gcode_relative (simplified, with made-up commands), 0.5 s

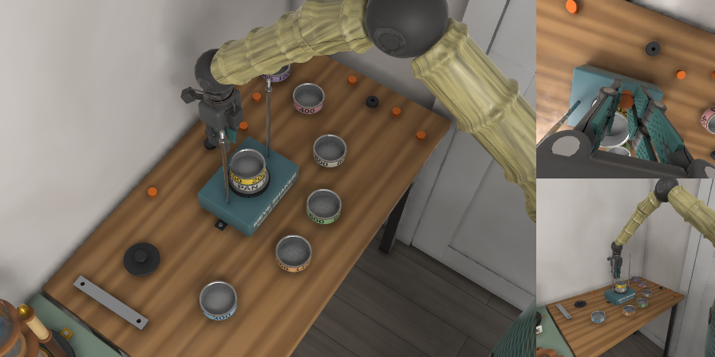R 818 -390 157, 0 -1 -100, -29 -96 1, 18. Camera 444 425 1458, 16 -49 -86, -95 -32 0

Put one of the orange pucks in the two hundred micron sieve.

G91 G1 X-60.0 Y26.7 Z-4.6 A0.0 B0.0 C0.0 S10.6
